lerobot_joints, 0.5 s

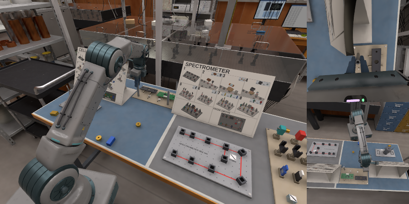R joints 20 45 19 67 -3 68 -83, 691 -70 100, 4 17 -98, 98 -22 0, 13. Torso joints 494. Base. Camera -78 -333 595, 77 16 -62, 19 -98 -1
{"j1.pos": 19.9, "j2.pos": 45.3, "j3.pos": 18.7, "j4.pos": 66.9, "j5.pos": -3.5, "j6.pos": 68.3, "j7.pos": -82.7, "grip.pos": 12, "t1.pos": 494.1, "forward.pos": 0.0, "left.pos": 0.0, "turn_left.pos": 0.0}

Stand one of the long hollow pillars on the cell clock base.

{"j1.pos": 19.7, "j2.pos": 44.0, "j3.pos": 18.9, "j4.pos": 64.3, "j5.pos": -3.2, "j6.pos": 72.2, "j7.pos": -82.4, "grip.pos": 8, "t1.pos": 494.2, "forward.pos": 0.0, "left.pos": 0.0, "turn_left.pos": 0.0}
